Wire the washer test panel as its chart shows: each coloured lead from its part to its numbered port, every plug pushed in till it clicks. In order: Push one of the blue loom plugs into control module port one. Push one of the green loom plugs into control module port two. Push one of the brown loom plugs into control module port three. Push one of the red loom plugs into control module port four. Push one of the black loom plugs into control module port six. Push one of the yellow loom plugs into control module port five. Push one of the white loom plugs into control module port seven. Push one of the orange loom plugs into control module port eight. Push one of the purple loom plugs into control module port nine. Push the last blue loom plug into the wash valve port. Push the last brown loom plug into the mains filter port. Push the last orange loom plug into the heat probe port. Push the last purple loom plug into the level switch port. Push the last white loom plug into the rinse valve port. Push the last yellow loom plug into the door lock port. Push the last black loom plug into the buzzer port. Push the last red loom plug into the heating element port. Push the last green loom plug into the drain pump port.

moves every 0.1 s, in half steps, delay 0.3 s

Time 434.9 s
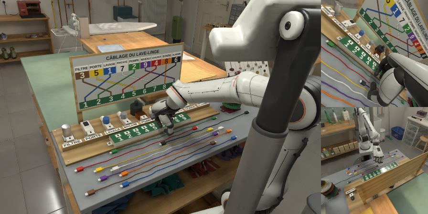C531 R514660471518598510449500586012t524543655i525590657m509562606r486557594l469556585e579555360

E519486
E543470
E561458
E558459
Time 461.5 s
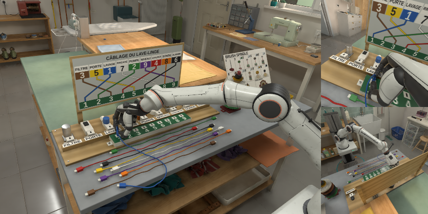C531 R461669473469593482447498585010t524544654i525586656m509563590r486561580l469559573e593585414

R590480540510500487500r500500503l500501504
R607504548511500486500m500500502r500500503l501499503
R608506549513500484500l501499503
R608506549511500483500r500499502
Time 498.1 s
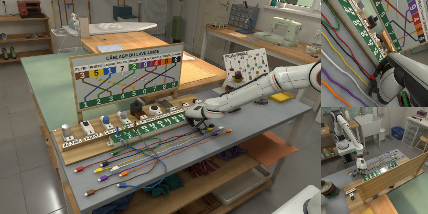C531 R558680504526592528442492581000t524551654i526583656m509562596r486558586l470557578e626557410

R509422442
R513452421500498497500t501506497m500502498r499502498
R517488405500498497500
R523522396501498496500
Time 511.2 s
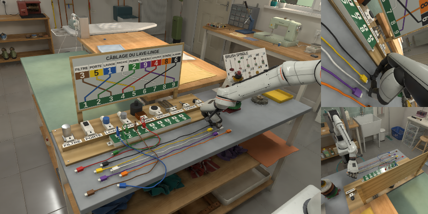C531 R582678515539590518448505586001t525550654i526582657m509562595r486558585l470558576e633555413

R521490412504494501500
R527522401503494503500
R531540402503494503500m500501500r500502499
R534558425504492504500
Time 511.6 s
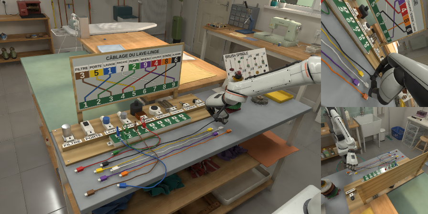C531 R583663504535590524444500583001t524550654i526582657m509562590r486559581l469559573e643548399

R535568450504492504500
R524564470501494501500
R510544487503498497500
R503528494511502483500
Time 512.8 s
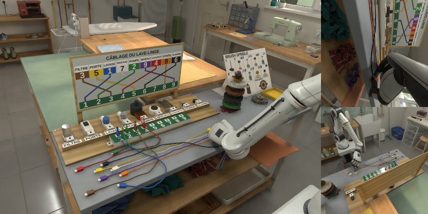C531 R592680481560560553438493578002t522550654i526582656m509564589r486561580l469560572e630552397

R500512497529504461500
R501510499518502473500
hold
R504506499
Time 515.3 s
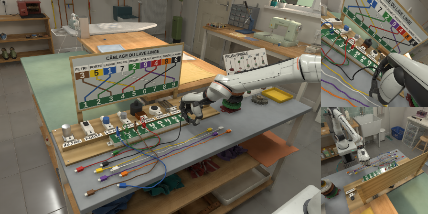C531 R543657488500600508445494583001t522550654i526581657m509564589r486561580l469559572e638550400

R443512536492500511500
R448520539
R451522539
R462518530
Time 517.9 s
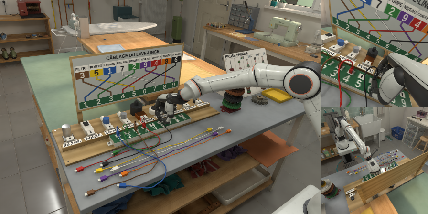C531 R510670504479598494450495586001t522550654i526581657m509564589r486561580l469559572e616567420

R504518499
hold
hold
hold
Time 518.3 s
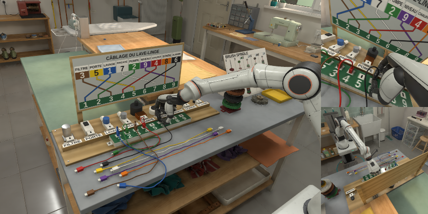C531 R510670505478597494450494586001t523550654i526581657m509564589r486561580l469559572e615567420

R503510497499504496500
R501510499500506494500
R501514499
R503518497
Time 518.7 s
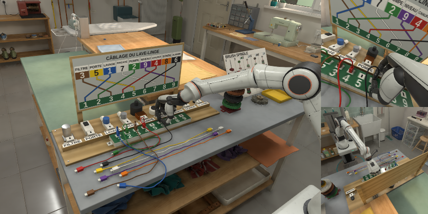C531 R510671505479598494450494587001t523550654i526581656m509564589r486561580l469559572e615568420

R503524497
R503528497
R501528499
R503528497499502499500
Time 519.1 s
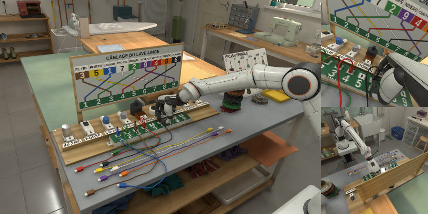C531 R510671505480598495452494588001t523550654i526581656m509564589r486561580l469559572e614568420

hold
R503528497
hold
hold
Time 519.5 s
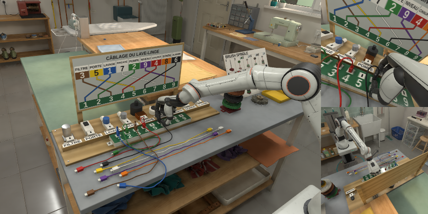C531 R510673505480598496453494588002t523549653i526581656m509564589r486561580l469559572e614568420

R503512500t502513495i502488494
R503500500t500500501i500499500
R503496500t500499500i500501500
R503494500t500498500i500502500
R503492500t501498500i500502500
R501486499t500497500i499503500
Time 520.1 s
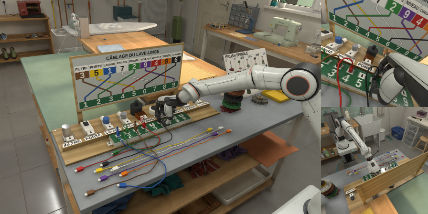C531 R510672505481598495453495588002t523549653i526581656m509564589r486561580l469559572e614568420

R503480497t501494501i499507500m500499506r500499502l500500503
R504470499t501495500m500499508r500495505l500498504
R508442500501498499500t501499500m500499508r500497509l501497508
R518420498501498496500t501501500m499500509r500499505l501498507
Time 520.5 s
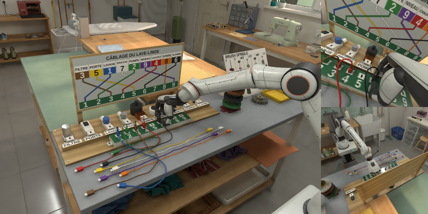C531 R510672505481598495453495588006t523546654i526583656m509564589r486561580l469559572e614568420

R551442499503498486500m499500508r500500503l501500504
R583482500505498474500m500500503r500500503l501500502
R602510501507496470500m500500503l501500502
R608514501507496467500r500500503l500500502
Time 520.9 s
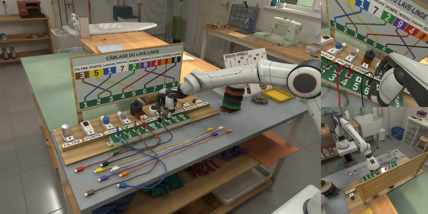C531 R511660505482598496452495588012t524542654i525590656m509562599r486557588l469556580e618564417

R612516500507496467500r500500503l500500502
R610516498507496467500
R609518500508496466500l501499501
R603522500507496467500
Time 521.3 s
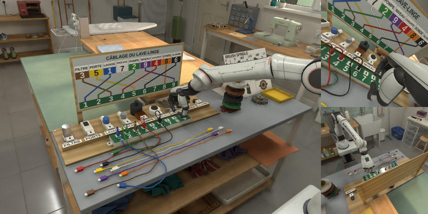C531 R530659505499600500450500587012t524543654i525590656m509562604r486557591l470556583e625559413

R596530499507498470500
R589538500505498472500
R578546500505496474500
R568548499505496477500
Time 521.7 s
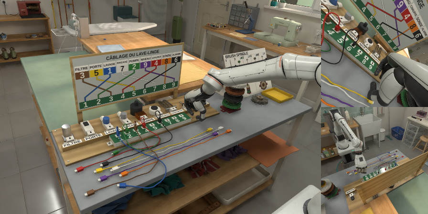C531 R557663505524597507448507585012t524543654i525590656m509562605r486557593l470555585e631555409

R541532498
R516510498
R504500499
hold
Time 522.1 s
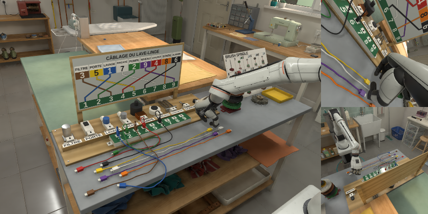C531 R575672506541591511447513584012t524543654i525590656m509562605r486557593l470555585e633554409

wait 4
R500496500
hold
hold
hold
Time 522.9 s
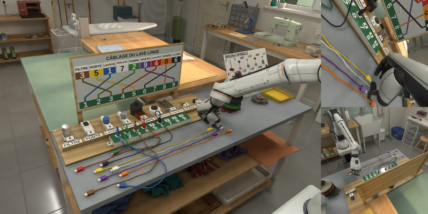C531 R577673506542590512448514584012t524543654i525590656m509562605r486557593l470555585e632554410

R503514500501494499500
R503530503501490499500
R504534501500492500500
R501524501t500503500i500498500
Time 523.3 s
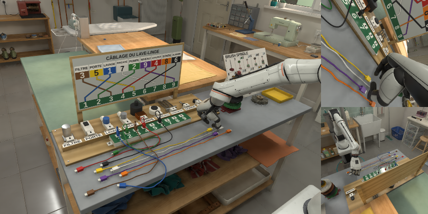C531 R576673506542590512447514584012t524543654i525590656m509562605r486557593l470555585e632554410

R500512503t500505500i500496500
R499506504i500496500
R499502507i500496500
R499502507t500502501i500496501
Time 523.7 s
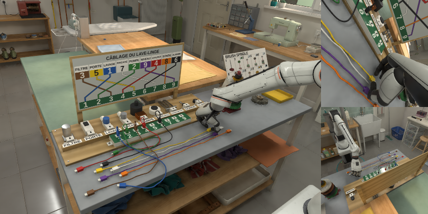C531 R577680506542590514443514581011t524543654i525590656m509562605r486557593l470555585e631556412

R499500504t500502500i500496501
Rt500497500i500497501
Rt500500499i500501500
Rt500503499i500498499m500500499r500500499l500501498
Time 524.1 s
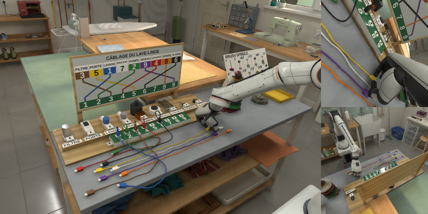C531 R576680508542590514443514581004t524548655i526584655m509562605r486557593l470555585e630556413

Rt501508498i501495498m500500495r500500496l501500496
Rt501507498i501494498l501501496
Rm500500495r500500496l501501496
Rt500506498m500500496r500500496l501501496
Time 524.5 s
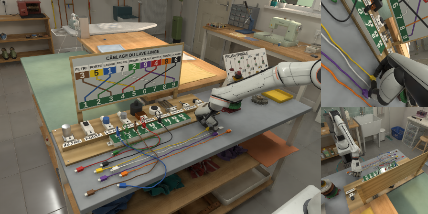C531 R576680508542590514443514581002t524548654i526582656m509562604r486557593l470556584e630557413

R503496497i501494497m500500496r500500496
R504468487501500501500m500500496r499501496l500501497
R505436477504498504500t500505498i501494498m500500496r499501496l500500497
R511420457509498506500t500504498i501495498m500500496r500501496l500501497
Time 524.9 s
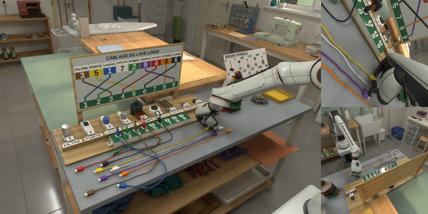C531 R576680508542590514443514581001t525550654i526582656m509562597r486557587l471557578e630557413

R518432436509498506500t500505498i501495498m500500496r500501497l500501497
R523472413509496506500m500501497r500502498
R530512401510496507500m500502498r499502498l500501498
R535544406510496507500t501506497i501494497m500502498l500501499
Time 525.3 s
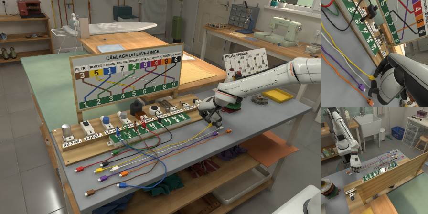C531 R577667502539590519442508581001t524549655i526581656m509562592r486558582l470558574e637551405

R534556425509496508500m500501499r499502499
R529560447507496507500t501507497i501493497
R519554471506498503500
R508538489511500489500
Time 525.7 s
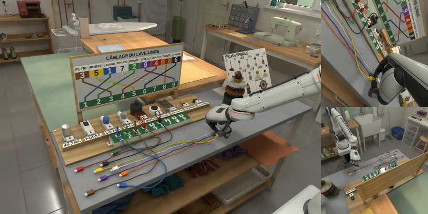C531 R583671482532590528439497579002t524549655i526581656m509564589r486560580l469559572e648546391

R500522494521502473500
R494514494528504463500
R496514493531504460500
R496514493532504459500
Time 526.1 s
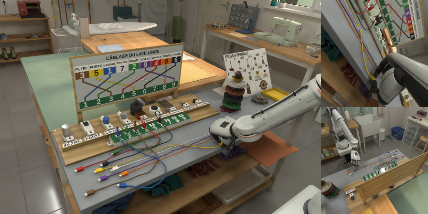C531 R586680477533588535438492578002t524550654i526581657m509564589r485561580l469559572e646547391

R496514493532504456500
R497514494532504456500
R497514494532504456500
R499514496533504457500
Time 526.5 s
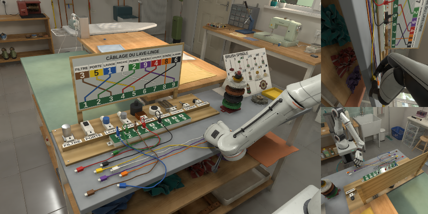C531 R586680477558562553438492578002t522550654i526581657m509564589r485561580l469559572e629552396

R500514497532504459500
R501512496521504470500
R503510497
hold
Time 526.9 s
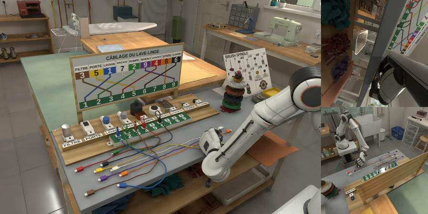C531 R586679477573528562437492577002t522550654i526581657m509564589r485561580l469559572e607564398

hold
R506480500489500509500t504510496i502490495m500499501
R504452501478498523500t505517492i503483491m500499503r500500501l501499502
R490438504471498536500t505525487i505477485m500500502l501499501
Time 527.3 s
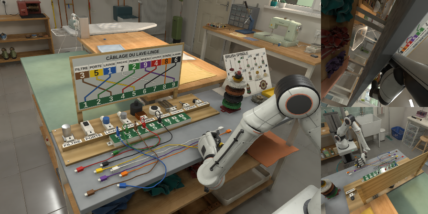C531 R586679477576518563438492578002t521550654i526582657m509564589r485561580l469559572e600571399

R472442506467498543500m500501500
R448454511464500546500r500501499l500501499
R425462514464500549500t505525487i505476485m500500499
R414466517464500551500m500500499
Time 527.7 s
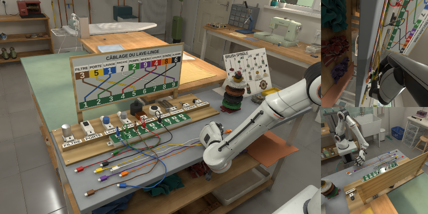C531 R583671477569542559438493578001t523550654i526581657m509564591r486560581l469559573e615559396

R413466515464500551500
R413466515464500551500
R411468517464498551500
R417470517465498550500
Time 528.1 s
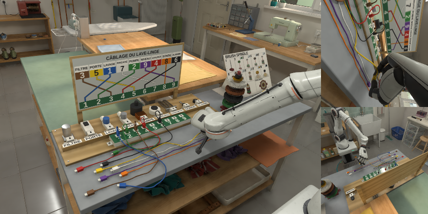C531 R565666479547577542441492580001t523550654i526581657m509564590r486561580l469560573e631551394

R421470515468500547500
R429476515471500541500
R435480515474500539500
R439484514476500536500
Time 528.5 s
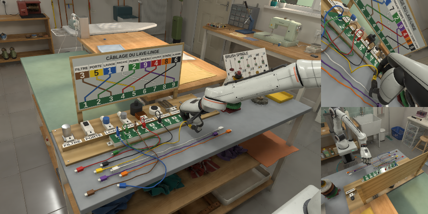C531 R544660481516597519444493582001t523550654i526581657m509564589r486561580l469560573e635550396

R438488518478500531500
R435496526482500527500
R437506533488500519500
R445514536493500510500
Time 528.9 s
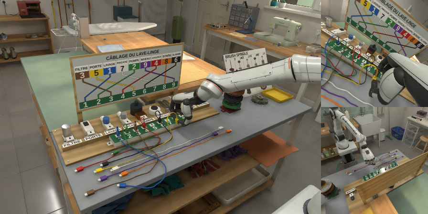C531 R530656483492600502445494584001t523550654i526581657m509564589r486561580l469560573e633551401

R450518537
R451520539
R466516526
R487510510
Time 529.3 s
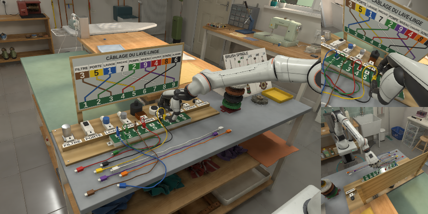C531 R513657491479597492446495584001t523550654i526581657m509564589r486561580l469560573e625557409

Rm500500499r500500499
Rt504521490i504480489r500501498l500500499
Rt504517492i503484491m500501497r499501497l500501498
Rt503512495i502488494
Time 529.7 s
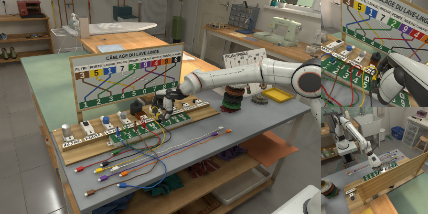C531 R507660496479597492446495584001t523550654i526581657m509564589r486561580l469560573e618563415

R503498500m500500499r500500499l501500500
R494488494500502500500m500499501r500500501
R481476488496508499500
R469480483t503513494m500500502l501499501
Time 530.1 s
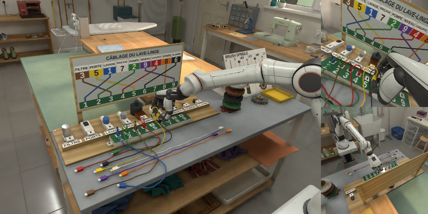C531 R507660496479597492446495584002t523550655i526581657m509565586r485562577l468561571e618563415

R463498484t503514494i503486493
R469522492t503516493i503485492
R482538504500500500500t503513495i503488494
R497542517t503513494i502487493
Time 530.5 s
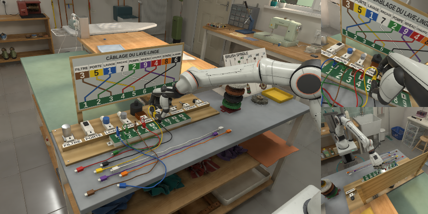C531 R502657493479597491449497586002t523550655i526581657m509564588r486562579l469560572e617563414

R512534525t503514494
R517524522t503517492i502484491
R514520514t504519491i504482490
R507516507t504522489i504480488
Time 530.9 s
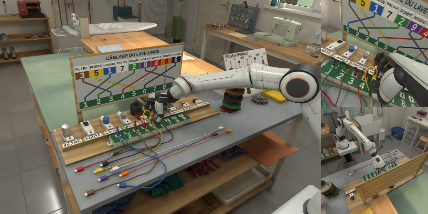C531 R498665495480597491449498586002t523550655i526581657m509564589r486561579l469559572e611568416

R503510506t504524488i502477486
R503508503t504525487i499476485
R503510500t504523488i501478486
R504512499t505520490i502480488m500500499
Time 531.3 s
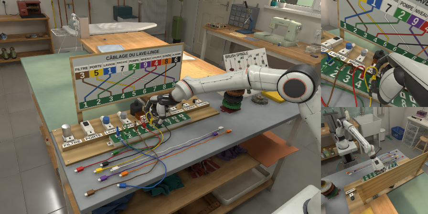C531 R500669498479597491449497586001t523551654i530581657m509564589r486562579l469559572e611570419

R506516497t505523488i503478486
R504518499t506525487i504476485
R503516497i503475485m500500501
hold
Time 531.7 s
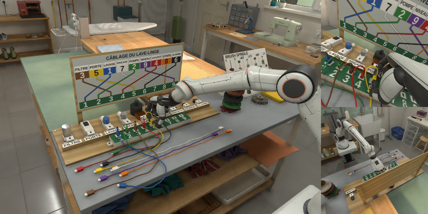C531 R500670498479597491449497586001t522551654i527581657m509564589r486562579l469559572e611570419

hold
R503510497500506497500
R503508497500512497500
R503512497501510499500
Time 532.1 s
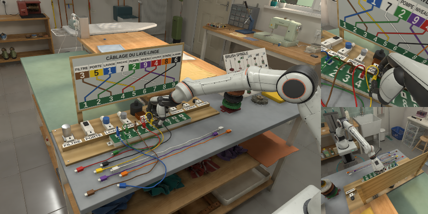C531 R500671498479597491449496586001t523550654i526581657m509564589r486562579l469559572e611570419

R504516499
R504522499
R503528497
R503532497
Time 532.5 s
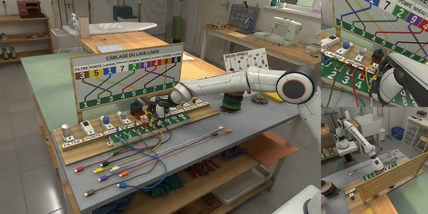C531 R500671498479598493454496589001t523550654i526581657m509565589r486562579l469559572e610570418

R503532497
hold
hold
hold
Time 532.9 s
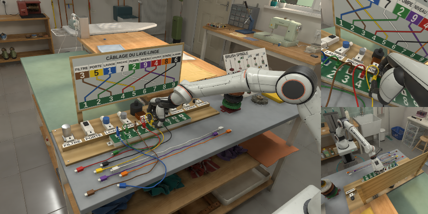C531 R500672498479598494454496589002t523550654i526581657m509565589r486562579l469559572e610571419

R501512499t504524489i504479487m500499501r500499501l500500501
R501498499t503512494i502490493m500498507r500497504l501500504
R500494500t501498499i499504498m500499508r500498508l501497509
R500492500t501493501i498510500m500498512r500498508l501497510
R503488500t501492501i498511501m500497507r500499507
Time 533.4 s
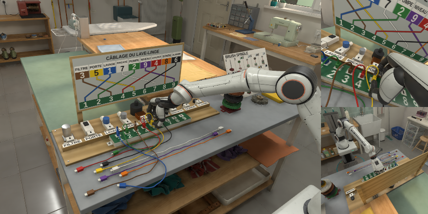C531 R500672498480598493454496589001t523550654i527581657m509564590r486561580l468559572e610571418

R503486500t501494501i499507501m500498505r500499505l501499504
R501484499t500498500i499501500m500501503r500500507
R503472500t500501500i500499500m500501502r500500507
R508442500m500501502r500500505
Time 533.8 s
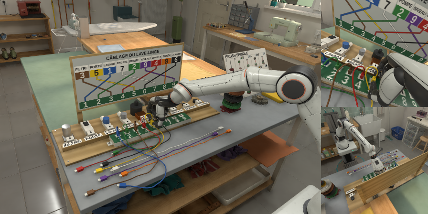C531 R500671498480598494454496589010t524544655i525590656m509561602r486558588l469556582e610570418

R521420501501500496500r500499500
R554440505503498489500
R586478509504496482500r500500498
R605504513505496477500
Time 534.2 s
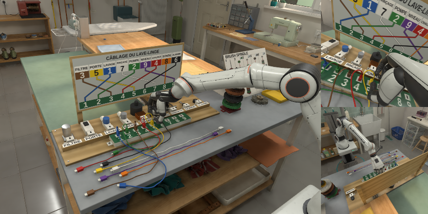C531 R501662499480598494454496589012t524543655i524591657m509561605r486557596l470555584e612568417

R609508514505496477500
R610512513507496476500
R613512513507498476500
R613512513507498476500
